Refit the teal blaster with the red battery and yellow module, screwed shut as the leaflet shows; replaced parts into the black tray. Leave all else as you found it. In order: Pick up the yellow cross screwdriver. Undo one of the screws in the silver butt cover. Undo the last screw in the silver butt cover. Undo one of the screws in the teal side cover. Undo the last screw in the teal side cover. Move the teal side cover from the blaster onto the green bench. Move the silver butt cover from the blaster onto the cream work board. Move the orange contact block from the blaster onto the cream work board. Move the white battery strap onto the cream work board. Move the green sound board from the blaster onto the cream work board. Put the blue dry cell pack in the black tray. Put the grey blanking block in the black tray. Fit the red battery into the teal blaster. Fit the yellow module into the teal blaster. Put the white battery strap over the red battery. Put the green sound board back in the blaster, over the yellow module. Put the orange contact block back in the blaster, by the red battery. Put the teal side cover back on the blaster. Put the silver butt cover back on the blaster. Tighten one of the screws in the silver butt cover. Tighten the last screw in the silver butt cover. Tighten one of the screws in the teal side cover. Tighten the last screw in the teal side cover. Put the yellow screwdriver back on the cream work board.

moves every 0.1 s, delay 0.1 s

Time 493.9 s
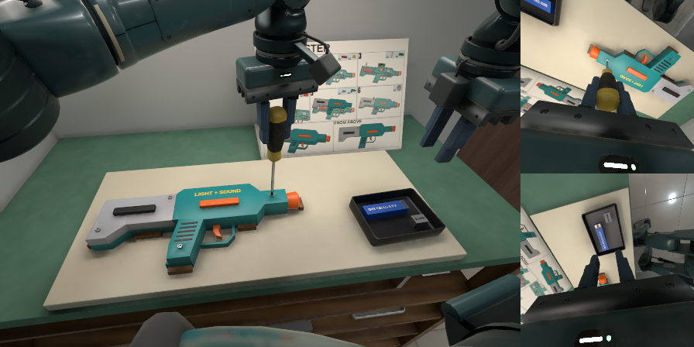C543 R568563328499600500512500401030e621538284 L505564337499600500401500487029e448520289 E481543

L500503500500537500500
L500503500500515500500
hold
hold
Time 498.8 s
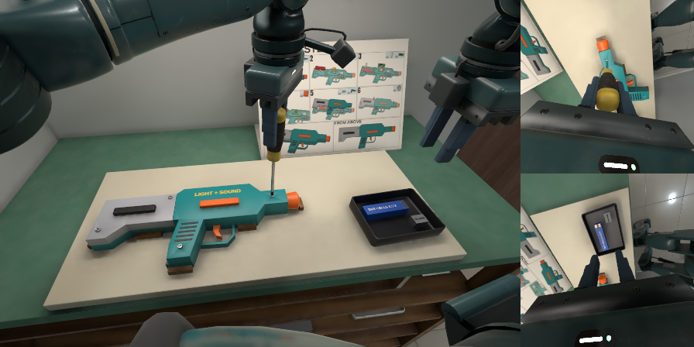C543 R568563328499600500512500401030e621538284 L505564337500600500449500414029e447517289 E481543

L501504500500563501500e500505501
L500504500500562500500e498506502
L500504500500558500500e498505502
L500504501500538500500
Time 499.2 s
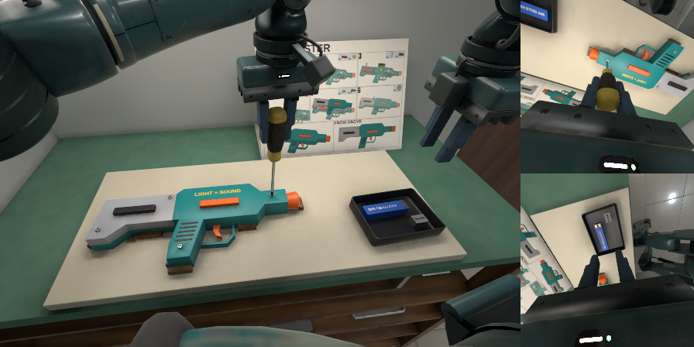C543 R568563328499600500512500401030e621538284 L505564337500600500400500497029e447519289 E481543

L500504501500515500500
hold
hold
L500500500
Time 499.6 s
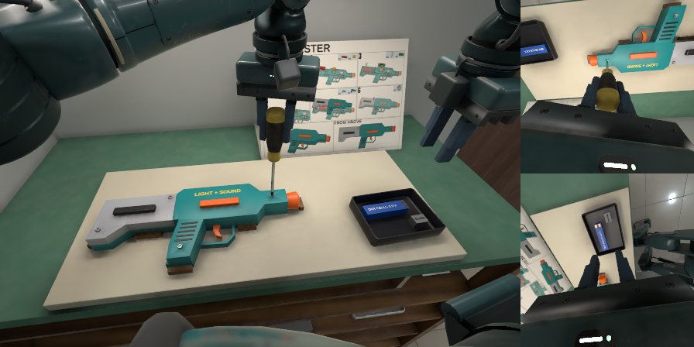C543 R568563328499600500512500401030e621538284 L505564337500600500402500519029e447520289 E481543

L500498500500496500500
L500497500500476500500
L499497500500454500500
L499499500500443500500e501495499
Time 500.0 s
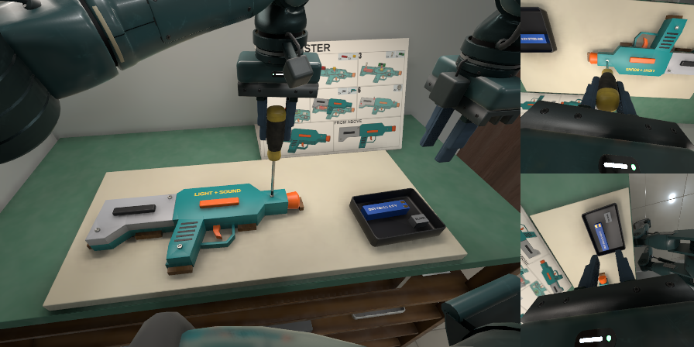C543 R568563328499600500512500401030e621538284 L505563337500600500400500496029e448519289 E481543

L499500501500441500500
L499499500500440499500
L499499500500439499500e498495498
L499500500500440500500
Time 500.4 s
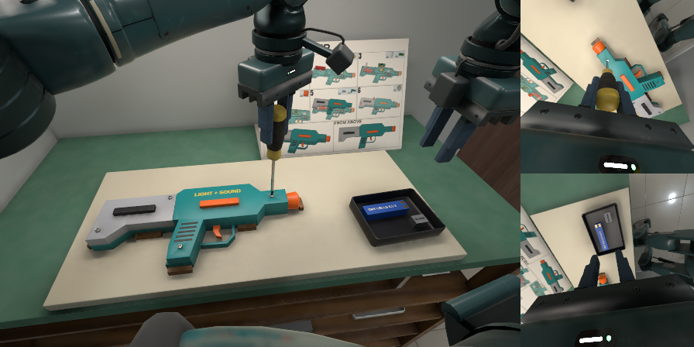C543 R568563328499600500512500401030e621538284 L505563337500600500438500421029e447518289 E481543

L499500499499440500500e501494498
L500500499500440499500
L499499499500440499500
L500500498500440500500e501493498
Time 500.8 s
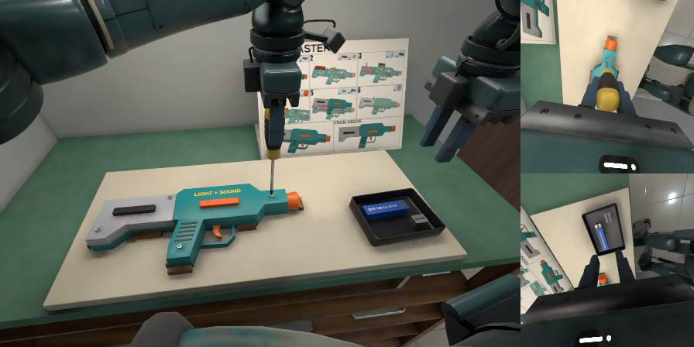C543 R568563328499600500512500401030e621538284 L504563336500600500531500405029e447516288 E481543

L500500499500440500500
L501499499500440500500e501492496
L500499499500440499500
L501499500500440499500e502492497
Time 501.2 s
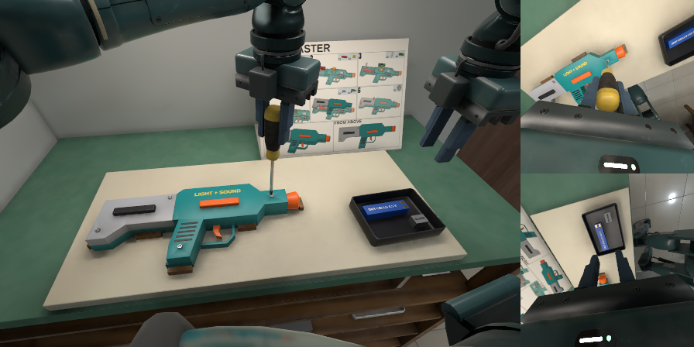C543 R568563328499600500512500401030e621538284 L504563336500600500593500462029e447512287 E481543

L501500500500439499500
L501500499500440499500
L501500499500440499500e503491496
L501499500500440500500
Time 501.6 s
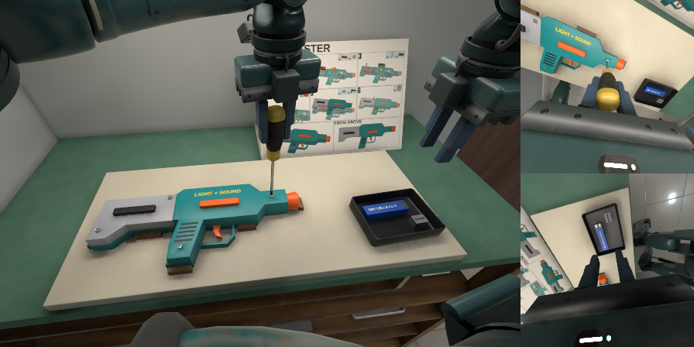C543 R568563328499600500512500401030e621538284 L505563336501600500588499548029e448509285 E481543

L501499500500440500500
L501500501500440499500e505493496
L500500501500443499500
L500502501500464500500
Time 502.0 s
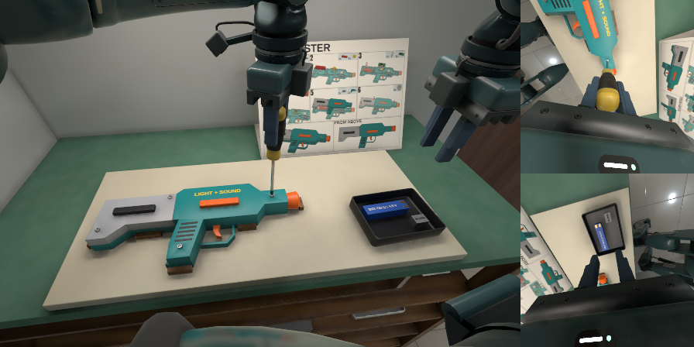C543 R568563328499600500512500401030e621538284 L505563336500600500521500598029e450506284 E481543

L501505500500490500500
L500505500500517500500
L499502499500537500500e496504503
L499503499500550500500
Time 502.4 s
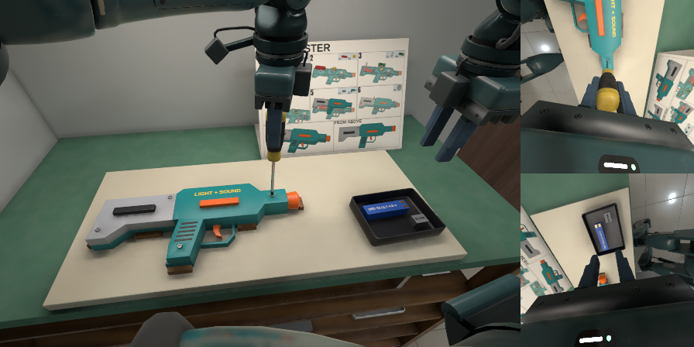C543 R568563328499600500512500401030e621538284 L505564336500600501527499596029e450507284 E481543

L499503499500555501500e496506504
L499503500500556501500
L499503500499556501500
L498503500499556501500e497509504
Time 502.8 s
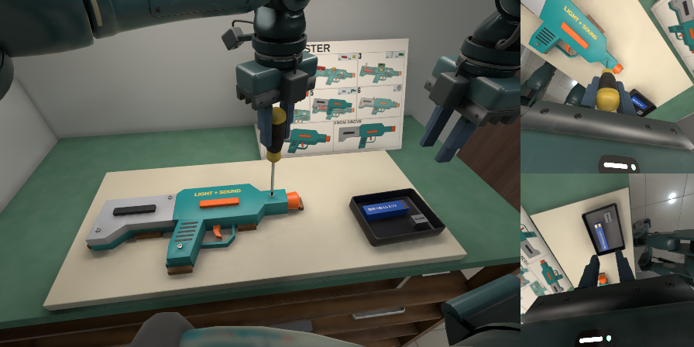C543 R568563328499600500512500401030e621538284 L505564336500600501587499550029e448509285 E481543

L498503500500556501500
L498503500500556501500e498506503
L499503501500556501500
L499503501500556501500
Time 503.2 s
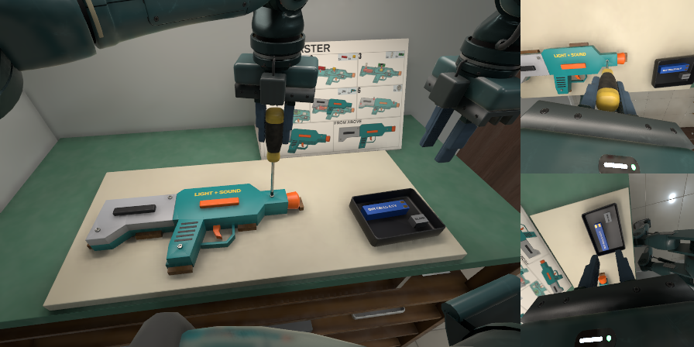C543 R568563328499600500512500401030e621538284 L505564336501600500593499464029e447513287 E481543

L499503501500553501500e500507503
L499503501500535501500
hold
hold
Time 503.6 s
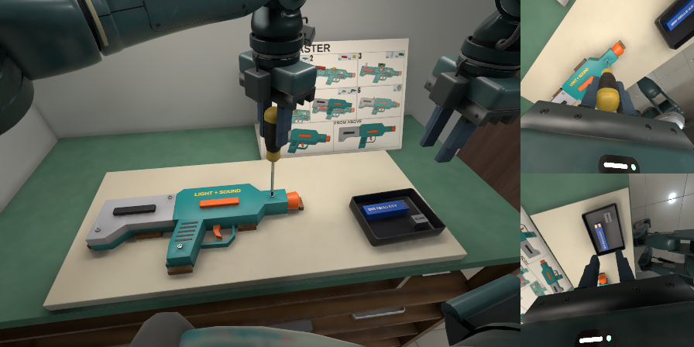C543 R568563328499600500512500401030e621538284 L505564336501600500565499424029e447514288 E481543

hold
L499503501500521501500
L499503501500538501500
L499503501500535501500
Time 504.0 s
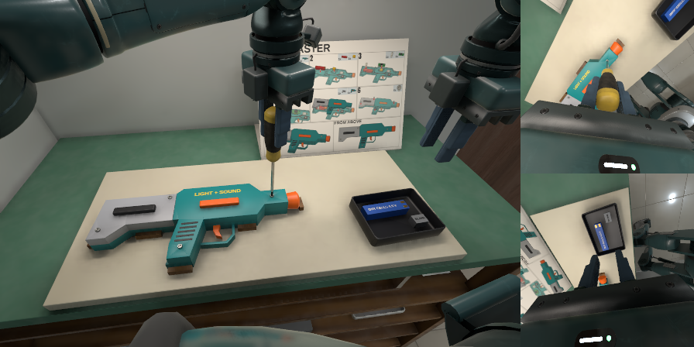C543 R568563328499600500512500401030e621538284 L504564336501600500550499413029e447515288 E481543

L499503501500523501500e501501500
L500503500500512501500
L500503500
hold
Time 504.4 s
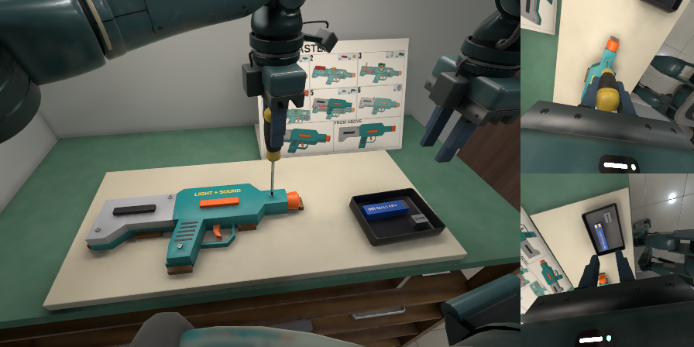C543 R568563328499600500512500401030e621538284 L505564337501600500525500403029e447516288 E481543

hold
L499502500500497500500
L499501500500493500500
L500498500500494501500
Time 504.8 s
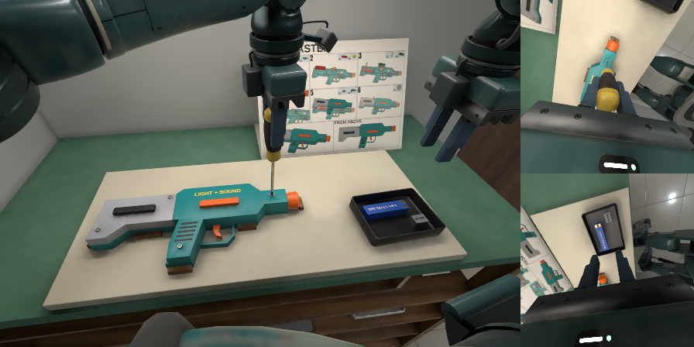C543 R568563328499600500512500401030e621538284 L504564336501600500528500404029e447516288 E481543

R499500500500500500525 L500494500
R492498501500500502500 L499490500
R482495503499499505500 L499489499500499499500
R468491505498498509500 L496488499500494496500
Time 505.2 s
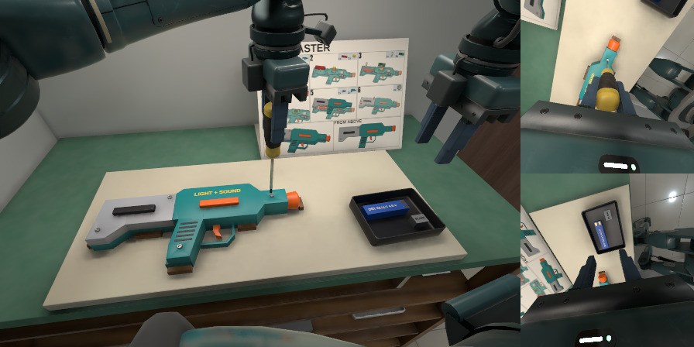C543 R565562329496600500513500401051e620538286 L504561336500600500532500405029e447514288 E481543

R456487507497497513500 L490487498501487493500
R446484508496496516500e483492528 L482490497501477489500e458492496
R442483508496495517500e480491529 L476494496501469484500e443495493
R441482509496496517500e478493528 L472498496499465481500e437500489
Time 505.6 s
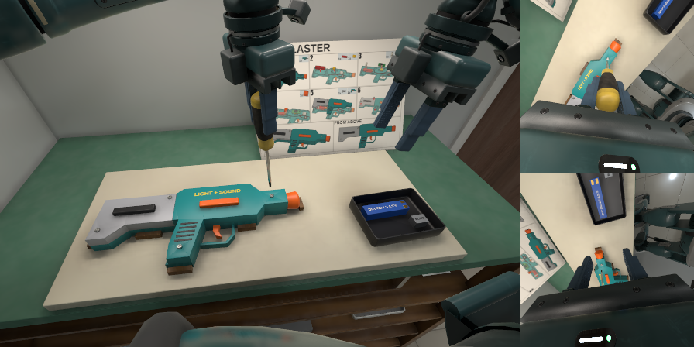C543 R544556332475597494519498402055e613535298 L498557335515599504559494420029e431512286 E481543

R441482509496496517500 L471499495497463479500
R441482509496496518500 L471499495494463478500
R442482508496495518500 L471498495492464478500
R442481508497495518500 L470498495489465477500
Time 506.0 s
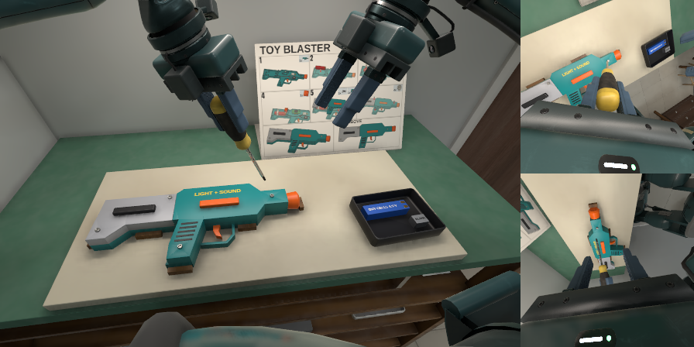C543 R519548336453587486526498403055e602534309 L485556333541590513586467462029e405515278 E481543

R442482508497496518500 L470498495488466476500e452516472
R446487507496497515500e473501519 L471499495486469476500e457516471
R453494504497497512500e476502516 L474498496487473478500e465517473
R460505499499498509500e481505512 L480499497489480483500e475515479
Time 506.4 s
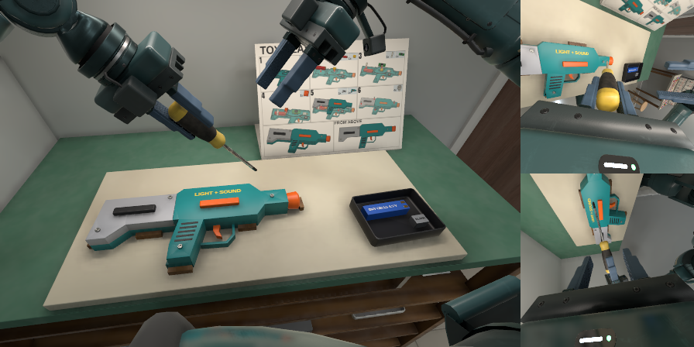C543 R496542339437574478531499405055e590534318 L473555331562576521576436510029e387523266 E481543

R468515496499499505500e487508508 L487499498493488489500e485507485
R475520494 L494499499496494495500e493504493
R479521493500500501500 Le498501498
R484516494
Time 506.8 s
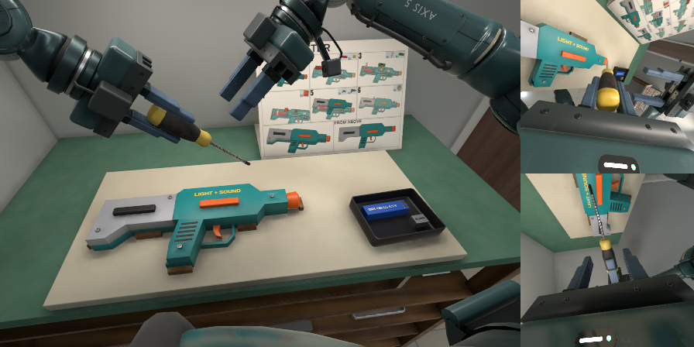C543 R485548337434571477532500405055e586536321 L470555331567571523567430524029e383525262 E481543

R491511496
R496505499
hold
R500500500 L500500501501500499500
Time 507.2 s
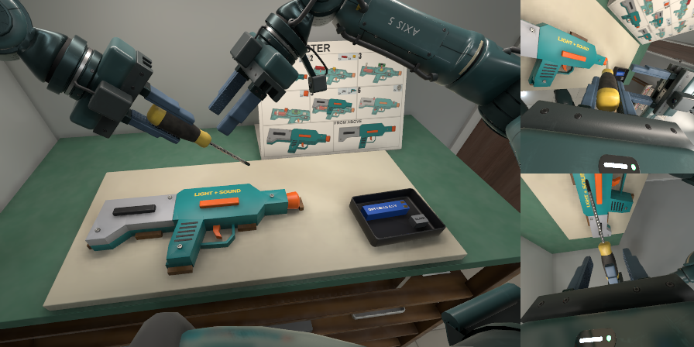C543 R481552336433571477532500405055e584538322 L470555331566571523567430524029e383525262 E481543

hold
L500500500
hold
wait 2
R497502500
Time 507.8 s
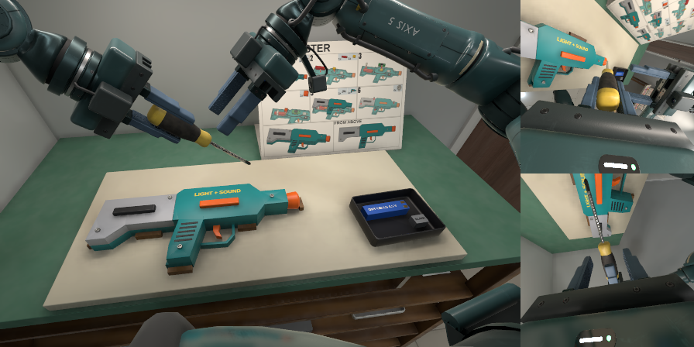C543 R481552336433571477532500405055e584538322 L470555331567570523567429523029e383525262 E481543

R493504501
R489509500501499500500
R487512499
R486514497
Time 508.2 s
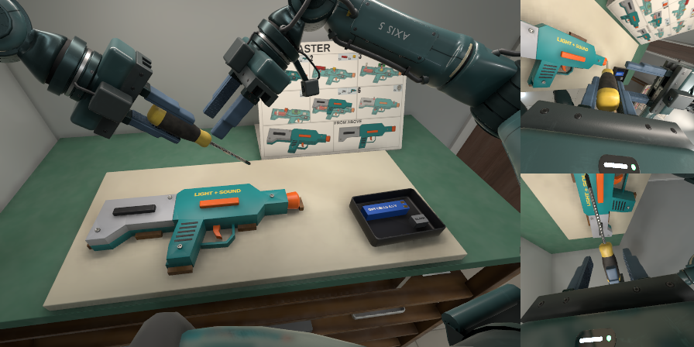C543 R477556336434571477533501406055e581539323 L470555331567570523567429523029e383525262 E481543

R487513496
R490510496500500501500
R493507497
R497504499
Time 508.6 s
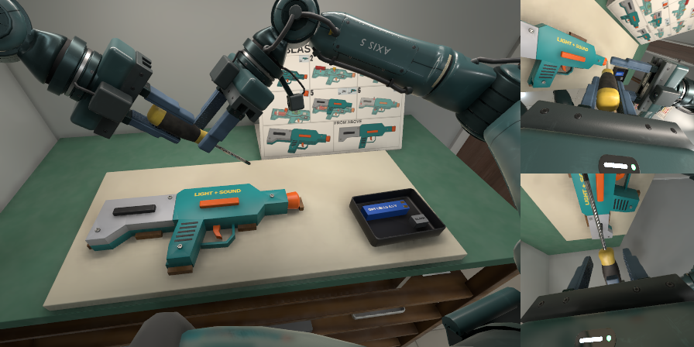C543 R473560334433571477533501406055e578541324 L470555331567570523567429523029e383525262 E481543

hold
hold
R500500500500500500460
R500500500500500500460
R500500500500500500460
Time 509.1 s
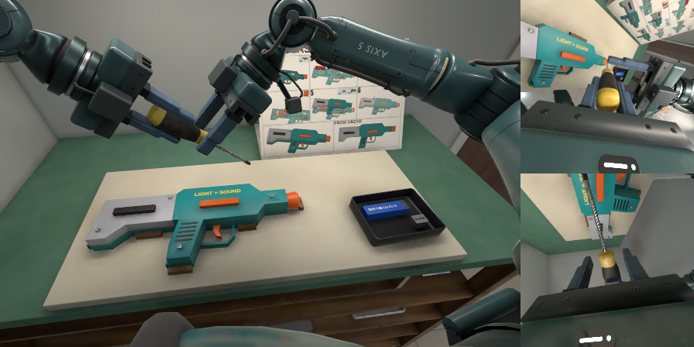C543 R473561334433571477533501406049e578541324 L470555331567570523567429523029e383525262 E481543

R500500500500500500460
R500500500500500500465
hold
hold
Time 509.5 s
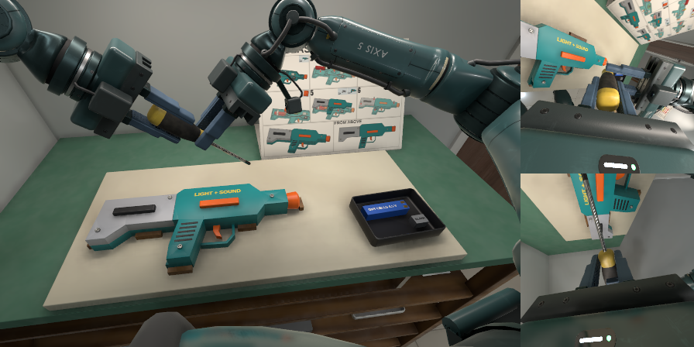C543 R473561334433571477533501406027e578541324 L470555331567570523567429523029e383525262 E481543

hold
hold
hold
L500500500500500500533
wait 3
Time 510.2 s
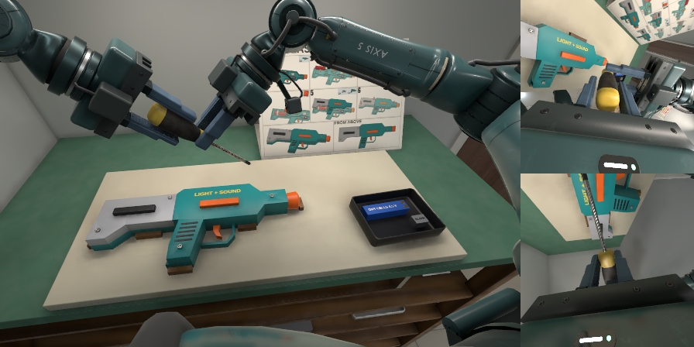C543 R473561334433571477533501406026e578541324 L470555331567570523567429523046e383525262 E481543

hold
hold
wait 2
L498498499
L495494498
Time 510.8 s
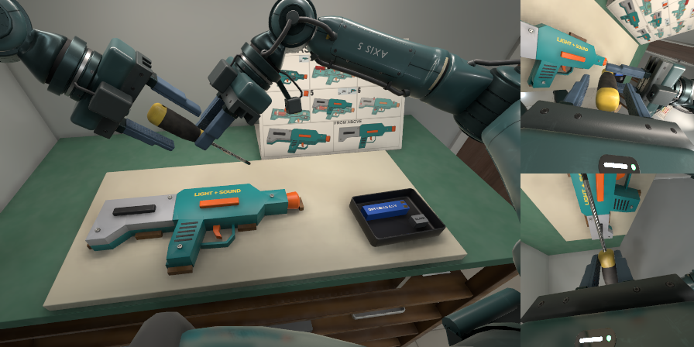C543 R473561334433571477533501406026e578541324 L470555331567570523567429523062e383525262 E481543

L489487496
L482480493
L476476492499500501500
L471475493499499502500
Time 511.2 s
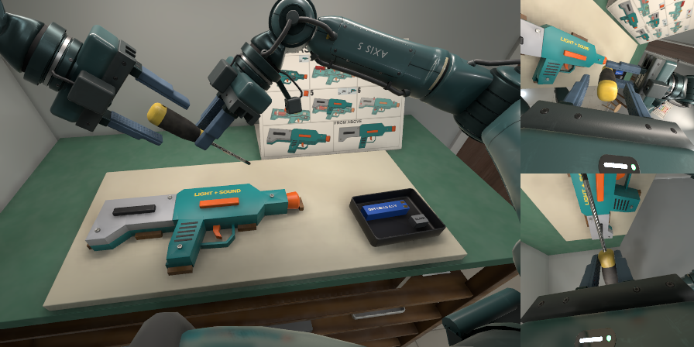C543 R473561334433571477533501406026e578541324 L465550329567570524567429523062e381524259 E481543

R500501501498503498500 L465479497497498506500e496487488
R500503503495508495500 L458487502494497511500e501483493
R500507506490515491500 L451495508491495516500e507481500
R500511509484523487500 L445502513489493521500e513480508
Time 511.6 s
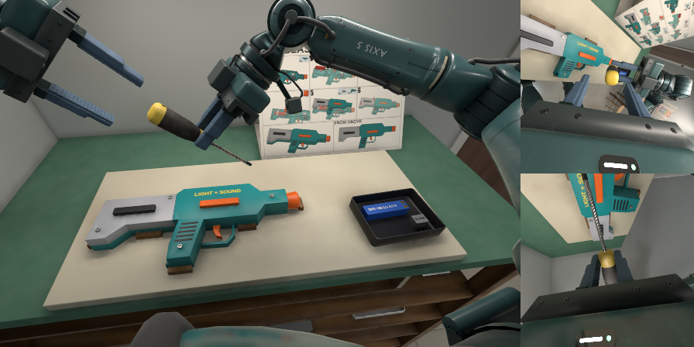C543 R473561335434572478528497404026e578541325 L450542328560577522572436528062e379519254 E481543

R500513512480529484500 L442505515488492524500e517481513
R500513513479532482500 L440505516488491525500e521481517
R500513512480533482500 L442505515488492524500e524483519
R500514512481535482500 L444504514488492524500
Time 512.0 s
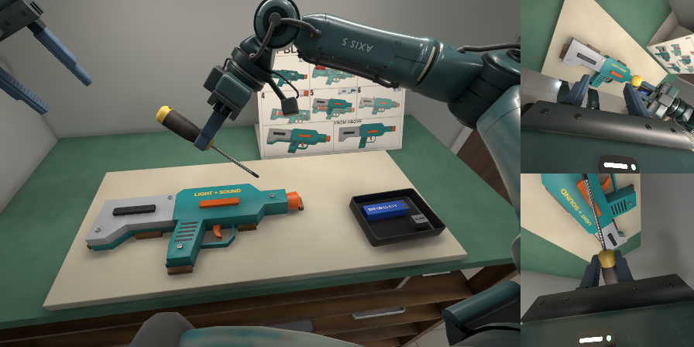C543 R473567340445581482480466408026e572535326 L423543335526596511584472547062e388510261 E481543

R501514513483536483500 L455503511491493520500
R501514513484537484500 L468502508494495514500
R501513512485538484500 L481501505496497509500
R500513512487538484500 L492501502
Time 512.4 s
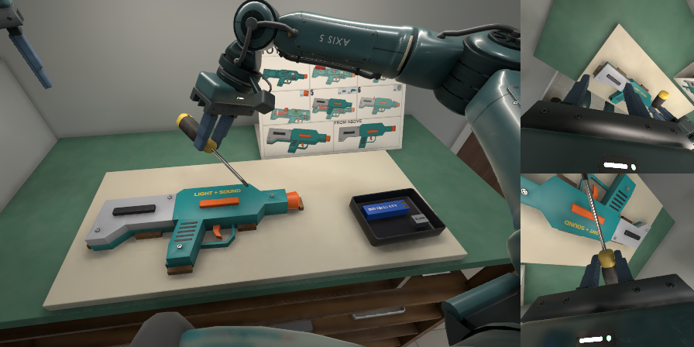C543 R473572345456588486435457438026e567532327 L408543339503600501583496555062e394508266 E481543

R500513513488538485500
R500513513490539485500e480489501
R501513512491540486500e481488500
R501513512493541486500
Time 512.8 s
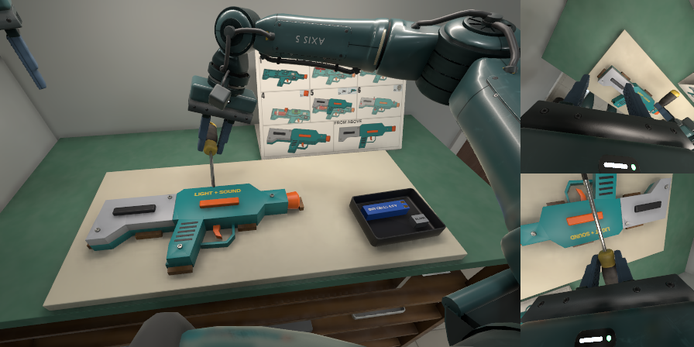C543 R473578351471595491404471499026e557526328 L406544339500600500583500556062e395508267 E481543

R501513512494541487500
R501512513495541487500
R501512513497542488500
R500512513499542488500
